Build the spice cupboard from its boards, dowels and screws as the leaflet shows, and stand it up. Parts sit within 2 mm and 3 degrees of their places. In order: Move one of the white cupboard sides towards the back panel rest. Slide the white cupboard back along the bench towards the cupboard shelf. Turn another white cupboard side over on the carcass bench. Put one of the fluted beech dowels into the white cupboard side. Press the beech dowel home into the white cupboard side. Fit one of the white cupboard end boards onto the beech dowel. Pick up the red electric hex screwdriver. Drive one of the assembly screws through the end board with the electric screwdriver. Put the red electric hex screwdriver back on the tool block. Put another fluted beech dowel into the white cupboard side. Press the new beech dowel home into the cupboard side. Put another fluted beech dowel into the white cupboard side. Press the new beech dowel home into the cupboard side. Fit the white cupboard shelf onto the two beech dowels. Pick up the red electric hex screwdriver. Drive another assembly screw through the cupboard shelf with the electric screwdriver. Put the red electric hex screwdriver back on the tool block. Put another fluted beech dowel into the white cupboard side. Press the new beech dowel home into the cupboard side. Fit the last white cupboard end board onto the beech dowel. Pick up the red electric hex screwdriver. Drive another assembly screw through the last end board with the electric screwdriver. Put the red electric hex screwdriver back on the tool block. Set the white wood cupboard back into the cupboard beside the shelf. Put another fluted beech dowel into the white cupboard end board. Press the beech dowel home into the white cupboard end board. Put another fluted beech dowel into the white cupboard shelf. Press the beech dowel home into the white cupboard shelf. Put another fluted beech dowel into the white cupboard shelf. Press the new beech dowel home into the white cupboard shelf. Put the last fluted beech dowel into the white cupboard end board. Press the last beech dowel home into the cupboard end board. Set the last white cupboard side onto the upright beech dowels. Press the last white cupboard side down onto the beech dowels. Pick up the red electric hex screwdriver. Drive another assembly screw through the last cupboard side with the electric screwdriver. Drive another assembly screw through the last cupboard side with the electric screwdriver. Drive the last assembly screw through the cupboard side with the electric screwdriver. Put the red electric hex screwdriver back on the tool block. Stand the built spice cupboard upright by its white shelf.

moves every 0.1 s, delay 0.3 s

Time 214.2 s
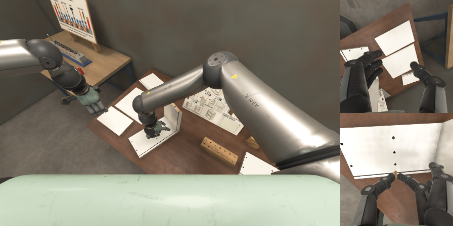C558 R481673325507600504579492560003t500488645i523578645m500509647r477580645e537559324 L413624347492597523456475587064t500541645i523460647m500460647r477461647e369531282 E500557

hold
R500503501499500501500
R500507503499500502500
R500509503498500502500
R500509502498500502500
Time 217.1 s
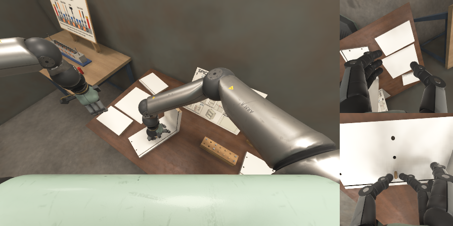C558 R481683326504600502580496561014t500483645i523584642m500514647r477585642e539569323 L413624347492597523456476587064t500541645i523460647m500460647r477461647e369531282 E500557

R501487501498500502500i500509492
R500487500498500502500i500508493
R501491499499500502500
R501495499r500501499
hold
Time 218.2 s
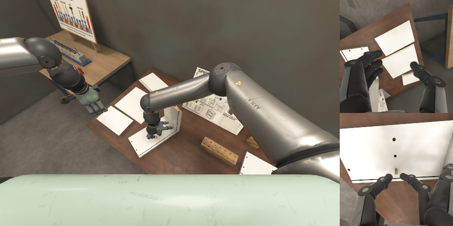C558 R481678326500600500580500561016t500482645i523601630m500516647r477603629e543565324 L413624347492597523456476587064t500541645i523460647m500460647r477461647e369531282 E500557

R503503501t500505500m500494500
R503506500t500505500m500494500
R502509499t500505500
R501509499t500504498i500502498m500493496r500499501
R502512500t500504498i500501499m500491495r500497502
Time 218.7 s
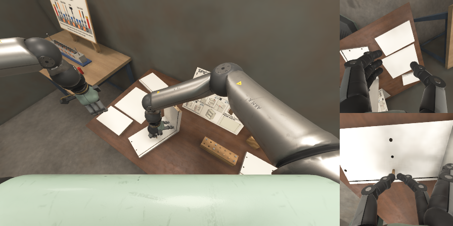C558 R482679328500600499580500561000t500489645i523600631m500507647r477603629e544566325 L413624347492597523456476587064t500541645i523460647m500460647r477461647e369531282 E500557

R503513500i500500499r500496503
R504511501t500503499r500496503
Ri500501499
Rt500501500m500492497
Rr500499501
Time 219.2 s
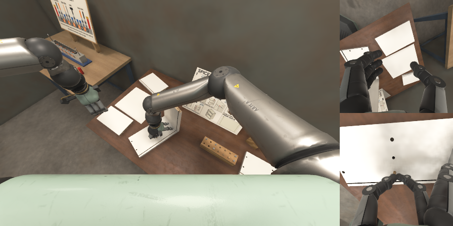C557 R482682328499600499579501561000t500493643i523598633m500506646r477599631e544568325 L413624348492597523456475587064t500541645i523460647m500460647r477461647e369531283 E500557

Rm500493497r500499501
Rr500499501
R504507501t500501500i500504497m500494497
R504498501t500497501m500499498r500501499
R504487501t500490502m500508500r500504497
R502473500t500488501i500504497m500515501r500505496
R501462498t500489501
R501452497t500493501r500502498
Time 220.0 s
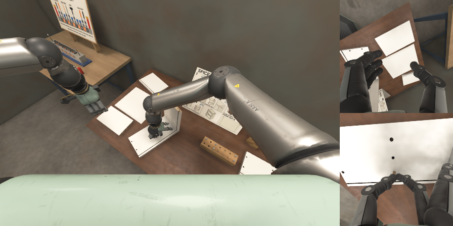C557 R482682328499600499579501561000t500491643i523599633m500505646r477597633e544568325 L413624348492597523456476587064t500541645i523460647m500460647r477461647e369531283 E500557

R501444498
R500440499t500499500i500502498m500501500
R500440499e504454500
R502439499m500499500e504450497
R505439499t500501501e506446493
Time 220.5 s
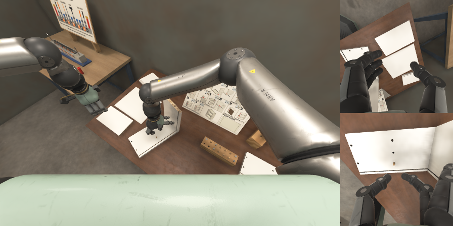C558 R483660328500600500580500560023t500479645i523601631m500520647r477602629e548554327 L413623347492597523456475587064t500541645i523460647m500460647r477461647e369530282 E500557

R517444497499502500500e517452492
R531452496499504500500t500501500
R546469495500506500500e544475493
R557485495500507500500e549478490
R562495495499508500500e553486488
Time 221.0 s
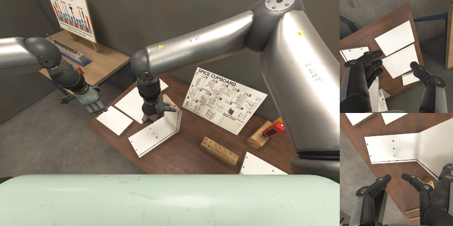C558 R486628328500600500580500559022t500479645i523601631m500519647r477602629e555527325 L413623347492597523456476587064t500541645i523460647m500460647r477461647e370530282 E500557

R561498495499508499500
R562500494500508499500
R561500494500508500500
R562499494500508500500
R562499494500509499500e553504470
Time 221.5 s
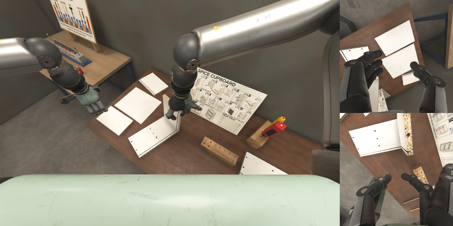C558 R514619325500600500588500548021t500480645i523601631m500519647r477602629e582518319 L413624347492597523456476587064t500541645i523460647m500460647r477461647e369531282 E500557

R561500494500508499500e550505466
R560500494500508499500e549510463
R561501494500508499500e546513459
R559505492500508500500e541517457
R552518487500508500500e535523461
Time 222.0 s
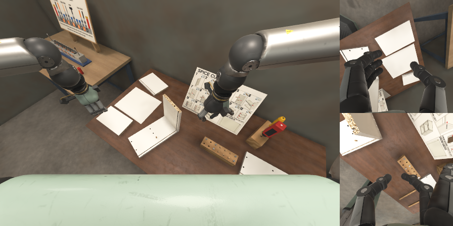C558 R548619323500600500594500534021t500480645i523601631m500519647r477602629e613520303 L413623347492597523456476587064t500541645i523460647m500460647r477461647e368531282 E500557

R540532482500506499500
R520544480500504499500
R502552479500502499500
R491556478
R488554478
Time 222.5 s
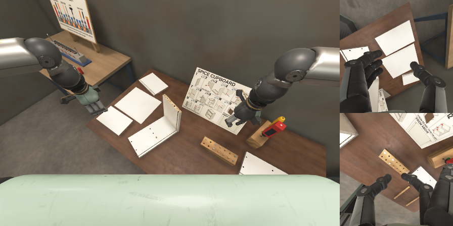C557 R576627317499600500598501520021t500480645i523601631m500519647r477602629e635531282 L413623347492597523456475587064t500541645i523460647m500460647r477461647e368531283 E500557

R490548480e496534513
R493540482e498536504
R495530486e498527502
R496519491e499516502
R498508496
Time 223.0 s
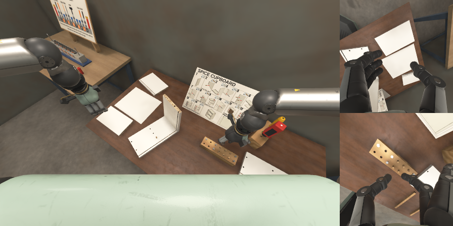C558 R574656306501600499598500519021t500480645i523601631m500519647r477602629e634547287 L413624347492597523456476587064t500541645i523460647m500460647r477461647e369531282 E500557

hold
hold
hold
R499507499
R499515499499500501500
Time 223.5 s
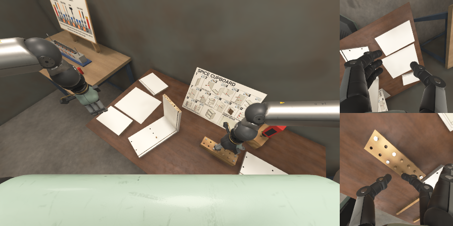C557 R572665302500600500598500518021t500480645i523601631m500519647r477602629e634555288 L413623347492597523456475587064t500541645i523460647m500460647r477461647e368531282 E500557

R499518499
R500517500e499515499
R500514499e499513499
R500511498e500509499
R500510499e498507501
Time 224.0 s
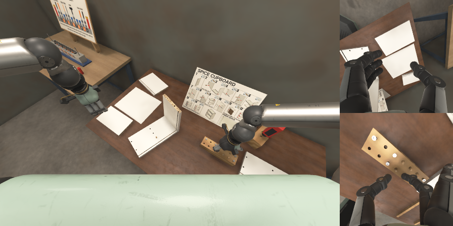C557 R571671302499600499598501518021t500480645i523601631m500519647r477602629e633558289 L413623347492597523456476587064t500541645i523460647m500460647r477461647e368531282 E500557

R500510499e498506502
R500506499e498503502
hold
hold
hold
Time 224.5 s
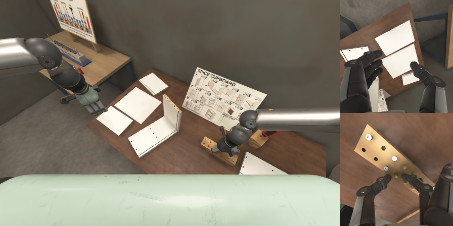C557 R571678302499600499598501518021t500480645i523601631m500519647r477602629e632563289 L413624347492597523456475587064t500541645i523460647m500460647r477461647e368531282 E500557

Rt500501500i500502498m500498500
Rt500504500m500495500
hold
Rt500504500m500495500
Rt500504500m500495500
Rt500504500m500495500
Rt500504500m500495500
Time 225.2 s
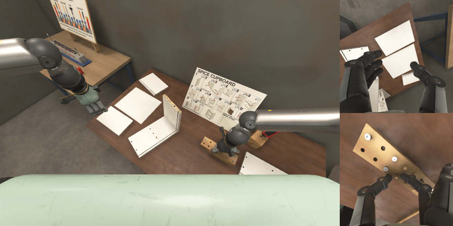C557 R571678302499600499598501518014t500483645i523600631m500515647r477602629e632564289 L413624347492597523456476587064t500541645i523460647m500460647r477461647e368531282 E500557

Rt500504500m500500499
Rt500504500m500501500
Rt500502499i500502498m500495498r500499501
Rt500503498i500499501m500488496r500496503
Rt500503498i500495504m500487495r500494505
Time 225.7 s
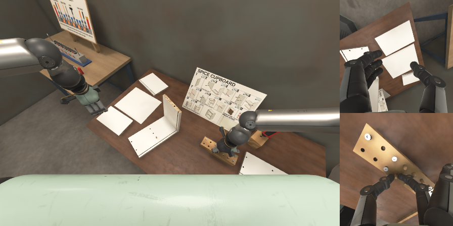C557 R571678302499600499598501518006t500487645i523600631m500511647r477602629e632564289 L413624347492597523456476587064t500541645i523460647m500460647r477461647e368531282 E500557

Rt500505498i500493506m500490496r500494505
Ri500492506m500492497r500494505
Ri500493505r500494505
Ri500494504r500493504
Ri500495503r500493504
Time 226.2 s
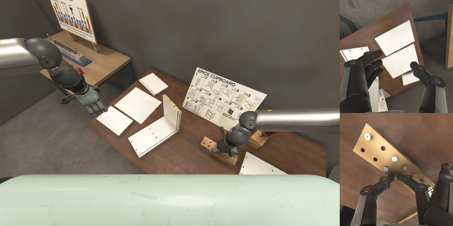C557 R571678302499600499598501518004t500487645i523596635m500508646r477598633e632564289 L413624347492597523456476587064t500541645i523460647m500460647r477461647e368531282 E500557

Ri500496502r500493504
R501498499i500496502r500493504
R500494499i500496502
R500489500i500495503r500494503
R500486500i500495502r500495503
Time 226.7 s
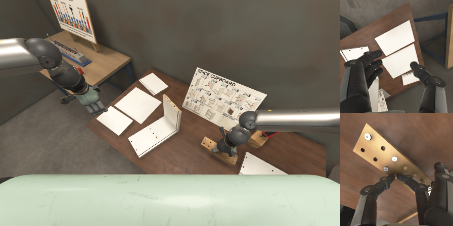C557 R571678302499600499598501518004t500488644i523586641m500509646r477587640e632564289 L413624347492597523456476587064t500541645i523460647m500460647r477461647e368531282 E500557

R500486499
R500485499i500498501r500496502
R501487499i500497501
R500493499
hold
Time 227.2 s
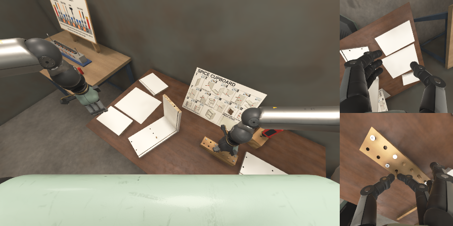C557 R571672302499600499598501519004t500488644i523580644m500509646r477580644e633561288 L413624347492597523456476587064t500541645i523460647m500460647r477461647e368531282 E500557

R500499499
hold
R499497500
R495488501
R489477503
R482464506
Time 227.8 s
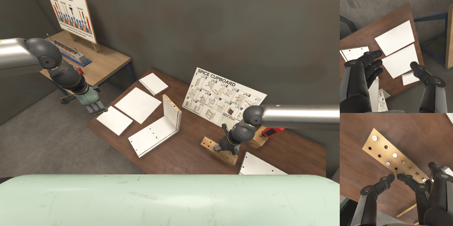C557 R571670302499600499598501518004t500488644i523577645m500509646r477577645e634559287 L413624347492597523456476587064t500541645i523460647m500460647r477461647e368531282 E500557

R477454508e486475523
R474447509
R472446509499501500500e478463525
R470445510499503500500e475450524
R469449511499508500500e471448521
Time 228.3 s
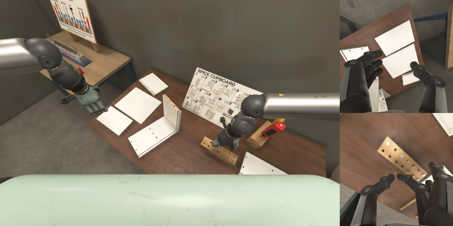C557 R563652306499600499598501518003t500488644i523577645m500509646r477577645e628549295 L413624347492597523456475587064t500541645i523460647m500460647r477461647e368531282 E500557

R466458512499518500500e468458520
R465470512499527501500e467465517
R468483512499532501500e470478516
R473493510498533501500e475493515
R475498509498533501500
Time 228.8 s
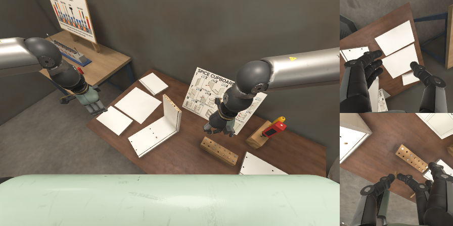C557 R548627311499600499600501504003t500488644i523577645m500509646r477577645e616529305 L413623347492597523456475587064t500541645i523460647m500460647r477461647e369531282 E500557

R476499509499533501500
R476500508499534501500
R476499508499534500500
R476499508499533500500
R476499509499533501500e479503510
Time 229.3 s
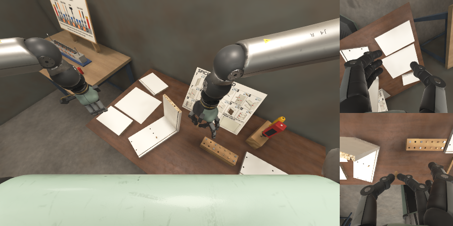C558 R532623317498600497584500445003t500488644i523577645m500509646r477577645e602523313 L413624347492597523456476587064t500541645i523460647m500460647r477461647e369531282 E500557

R476500509498534501500e479502509
R477500508498533500500e478505510
R477499508498533500500e477502508
R476499508498533500500e476495506
R476499508498533500500e476496505
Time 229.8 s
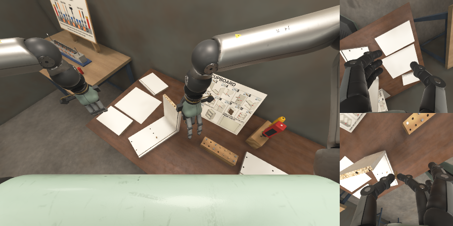C558 R517623323496600496528498404003t500488644i523577645m500509646r477577645e588525320 L413624347492597523456476587064t500541645i523460647m500460647r477461647e369530282 E500557

R476499509499533500500
R476500509498534500500
R476502509498533500500
R474508510498534500500
R471517511498531500500
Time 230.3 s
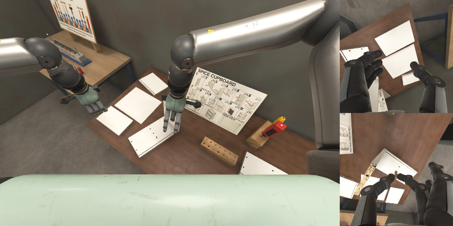C558 R505623328495600496472495404003t500488644i523577645m500509646r477577645e578525323 L413624347492597523456476587064t500541645i523460647m500460647r477461647e369531282 E500557

R468532512498525500500
R469545512499517500500
R473552510500508500500e464534503
R476556509e464534500 Le501500502
R477557508e465539497
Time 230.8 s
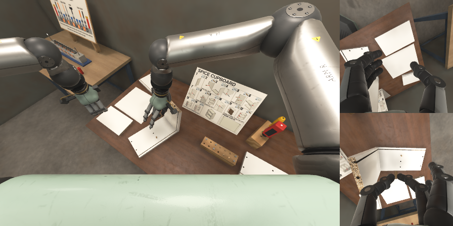C558 R489631334494600495424492436003t500488644i523577645m500509646r477577645e562535327 L413623347492597523456475587064t500541645i523460647m500460647r477461647e369531282 E500557

R478554508e468541493
R480550507
R483541506
R489529504
R494517502
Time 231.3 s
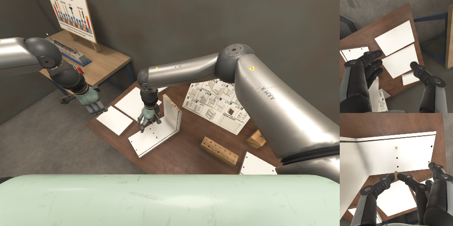C558 R475661340494600495419492442003t500488644i523577645m500509646r477577645e543555326 L413623347492597523456475587064t500541645i523460647m500460647r477461647e369531282 E500557

R499507501
hold
hold
hold
hold
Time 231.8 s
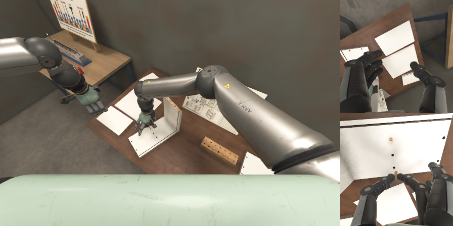C558 R469675342494600495420492441003t500488644i523577645m500509646r477577645e534566322 L413624347492597523456476587064t500541645i523460647m500460647r477461647e369531282 E500557

R501503498501500498500
R501507497502500496500
R501509496503501495500
R501509497503501495500
R501507498502500497500
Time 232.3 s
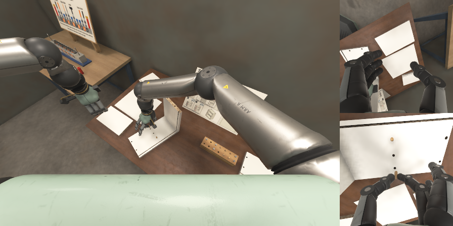C558 R469677342495600496420494441003t500488644i523577645m500509646r477577645e533566321 L413624347492597523456476587064t500541645i523460647m500460647r477461647e369531282 E500557

R501505499
R501504500
R501503500
R500502500
R500502500
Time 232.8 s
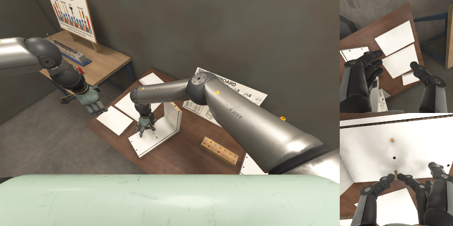C558 R469681342501600499419501441003t500488644i523577645m500509646r477577645e528569319 L413624347492597523456476587064t500541645i523460647m500460647r477461647e369531282 E500557

R501503499e498508497
R502503499e499510497
R502502499
Rt500506497m500493497
hold
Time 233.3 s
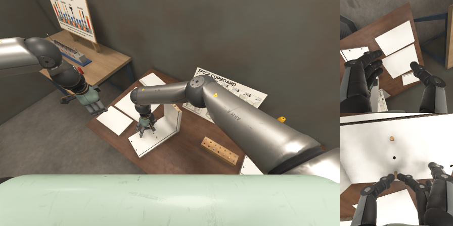C558 R469683342501600500419500441003t500488644i523577645m500509646r477577645e527571318 L413624347492597523456476587064t500541645i523460647m500460647r477461647e369531282 E500557

hold
Rt500503499m500496499
Rt500500501m500499500
Rt500499500m500501500
Rt500499500
Rt500499500m500501500
Rt500498500m500501500
Rt500496500m500504500
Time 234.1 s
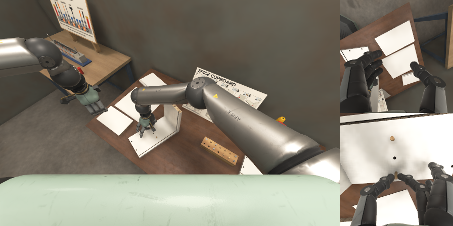C558 R469683342501600500419500441005t500487645i523577645m500510647r477577645e527572317 L413624347492597523456476587064t500541645i523460647m500460647r477461647e369531282 E500557

Rt500496500m500503500
Ri500508496m500504500r500508496
Rt500499500i500514493r500514492
R501496499i500518490m500502500r500514492
R501491499i500516490r500513491
R501487498i500512491r500510493
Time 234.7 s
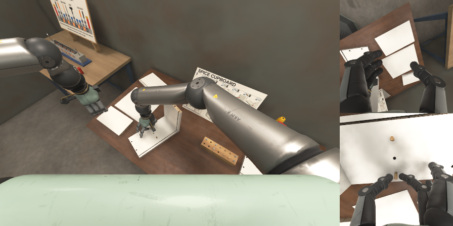C558 R469684342501600500419500441013t500483645i523578645m500514646r477578645e527573317 L413624347492597523456476587064t500541645i523460647m500460647r477461647e369531282 E500557

R501487498r500508495
R501490499i500504496r500505497
Ri500504496r500505496
R501498499i500504496
Ri500502498
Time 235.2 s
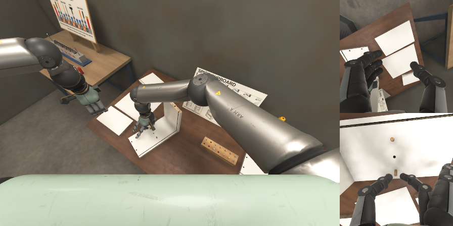C558 R469679342501600500419500441015t500482645i523599632m500516646r477598633e528570319 L413624347492597523456476587064t500541645i523460647m500460647r477461647e369531282 E500557

Rr500504497
hold
Rr500502498
R502499499i500503498
hold
Ri500504496
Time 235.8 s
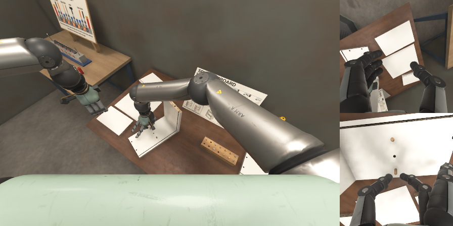C558 R469678342501600500419500441016t500482645i523598634m500516646r477602630e528569319 L413624347492597523456476587064t500541645i523460647m500460647r477461647e369531282 E500557

Ri500504497
hold
Rt500501500m500499500
R500499498t500504500m500495500
R499499497
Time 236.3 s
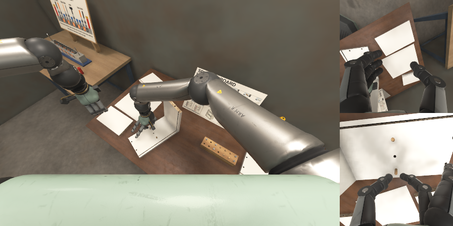C558 R469678342501600500419500441016t500482645i523601631m500516646r477602629e529569319 L413624347492597523456476587064t500541645i523460647m500460647r477461647e369531282 E500557

R498500496t500504500m500495500
R498500496t500504500m500495500
R499503497t500504500m500495500
R500506498t500504500m500495500
R500508498t500504500m500495500
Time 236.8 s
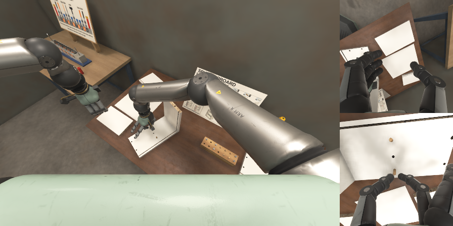C558 R468678341501600499419500441007t500486645i523602629m500511647r477602629e528569319 L413624347492597523456476587064t500541645i523460647m500460647r477461647e369531282 E500557

R501509498t500504500m500497500
R500511498t500504501
R500513498
R499511497t500503499m500491496
Rt500514493i500496504m500472484r500496504
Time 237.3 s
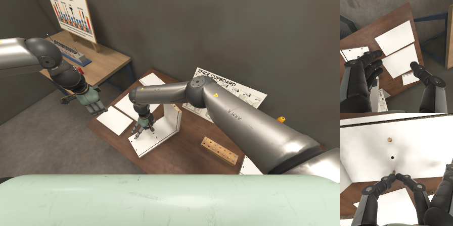C557 R468681342501600500419501441000t500491644i523602629m500506647r477602629e526571318 L413624347492597523456475587064t500541645i523460647m500460647r477461647e369531283 E500557

Rt500526482i500494505m500456464r500494505
Rt500534474i500494505m500449448r500494505
Rt500530479i500494505m500454456r500494505
Rt500527482i500494505m500457462r500494505
Rt500524486i500493505m500460468r500493505 Lr500499500
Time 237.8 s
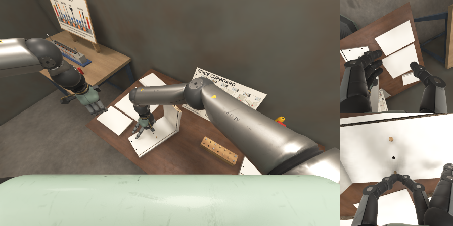C557 R468682342502600500419502442000t500494642i523598633m500503646r477599633e525572317 L413624348492597523456475587064t500541645i523460647m500460647r477461647e369531283 E500557

Rt500520489i500497502m500464474r500497502 Lt500510501i500491501m500491501r500490501
Rt500517491m500468478 Lt500531498i500469498m500469498r500469498
Rt500513494i500500499m500472483r500500499 Lt500550488i500454491m500454491r500454491
Rt500510496m500478487 Lt500550482i500448481m500448481r500448481
Rt500506499m500484492 Lt500537482
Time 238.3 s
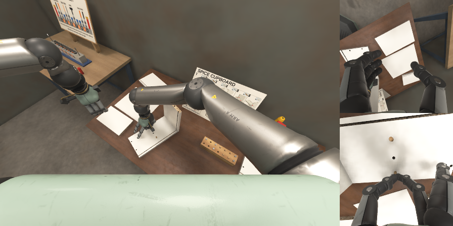C557 R468683342502600501419502442000t500494642i523591639m500504647r477591639e525572317 L413624347492597523456475587072t500545645i523456648m500456648r477456647e369531283 E500557

Rt500502500i500502499m500491495r500502499 Lt500521486i500480488m500480488r500480488
Rt500500501i500504498m500494497r500504498 Lt500511492
Ri500504497m500494497r500504497 Lt500507494i500497498
Rt500499500i500503498m500495497r500503498 Lt500503496
R498506496t500500501i500502498m500494497r500502498 L500501500500499499500t500498501i500502501m500502501r500502501
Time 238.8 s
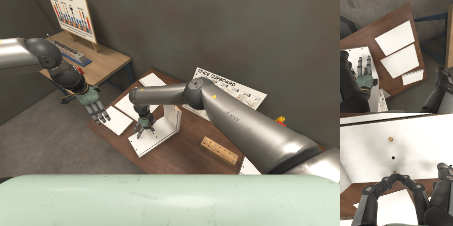C557 R468682342502600501419502441000t500493642i523592637m500504647r477592637e525572317 L413624347492597523456475587126t500598629i523399630m500399630r477399630e369531283 E500557

R499497496t500497501i500504497m500499498r500503497 L499506501500492497500t500493506i500506504m500506504r500506504
R499485496t500491503i500505496m500509501r500505496 L498513503500483496500t500491509i500510506m500510506r500510506
R500471498t500489502i500507495m500516502r500507495 L497519504499475494500t500489510i500511507m500511507r500511507
R502460499m500515501r500505497 L497522505499470492500t500488509i500511507m500511507r500512508
R502449498t500493501r500503498 L497525505499467492500t500492506i500510507m500510507r500511508
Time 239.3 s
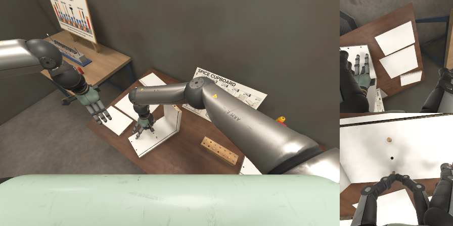C557 R467681341501600500419501441000t500490643i523597634m500503645r477596634e526572317 L413626348493597522448477582126t500599628i523401631m500401631r477402631e369532282 E500557

R501441499e508463508 L497525506499467493500t500492505r500506504
R500437499t500499500m500501500e504453505 L496525506499467494500t500497502i500503502m500503502
R501438498e502447502 L496525506498467494500t500489506i500507503m500506503r500506503
R503437498e504447499 L495526506498466494500t500499501i500503502m500503502r500502501e506518511
R508439499500499500500e507449496 L496525506498466494500t500497502i500503502m500503502r500502501e505519510
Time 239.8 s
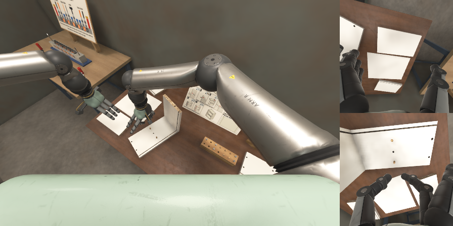C558 R467656341500600500419500441021t500480645i523602629m500519647r477602630e532558322 L410639351495599516409489540126t500587638i523415641m500415641r477416641e371538287 E500557

R522446500501497499500e520453497 L496526505498466495500t500488505i500508504m500508504r500507503e508518510
R538455501502496499500e533455497 L497524507498467496500t500501500i500500499m500500499r500499500e509515512
R553474502502494499500e543465498 L497526506497467496500t500502499i500498499m500499499r500499500e510517513
R561489502502493499500e549478499 L496525506497466497500i500496498m500496498e510518512
R564497502503493498500 L496525506497466498500e511517510
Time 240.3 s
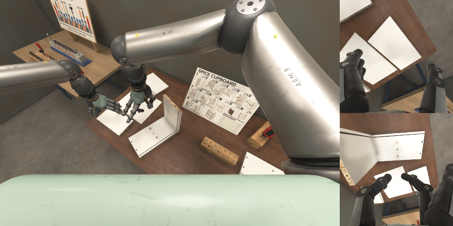C558 R474624341501600502421502439021t500480645i523602629m500519647r477603629e539529322 L408654355498600509403500477126t500578643i523422644m500422644r477422643e374546293 E500557

R563499502503493498500 L496524506498469498500
R563500502503493498500 L497518504498476498500
R563499502503493498500 L498511501499484499500
R564499502504493498500e551494485 L499505500500491500500
R564500502504493498500e551500483 L501501499500497500500
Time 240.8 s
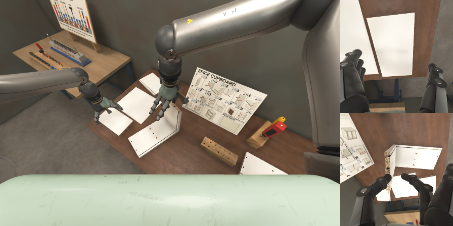C558 R506620343503600507429507430021t500480645i523602629m500519647r477603629e567516321 L405668359501600502434502425126t500583641i523419642m500419642r477419643e379555299 E500557

R564499502503493497500e551505481 L501499499
R563499502503493497500e549506478
R563500503503493497500e546504474
R563500502503493497500e547505469
R564499502504493497500e544508466
